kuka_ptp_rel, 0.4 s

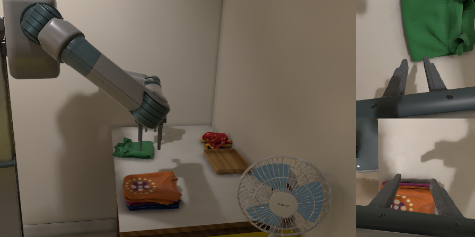R joints 50 35 -79 113 55 -89 -3, 478 -141 945, 0 1 -100, 98 -22 0, 68. L joints 44 31 -60 82 54 -85 -69, 609 218 884, -2 -4 -100, -93 36 0, 35. Torso joints 938. Base. Camera 13 -1438 1539, 39 86 -32, 92 -40 5

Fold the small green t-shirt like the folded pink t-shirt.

R: PTP_REL {A1 1.51, A2 -6.74, A3 -0.56, A4 -5.73, A5 0.41, A6 -0.18, A7 2.59}
R: GRIP(60.2)
L: PTP_REL {A1 -0.42, A2 0.02, A3 0.17, A4 -0.16, A5 -0.20, A6 0.73, A7 0.24}
L: GRIP(32.2)
SET_torso({t1 -0.9})
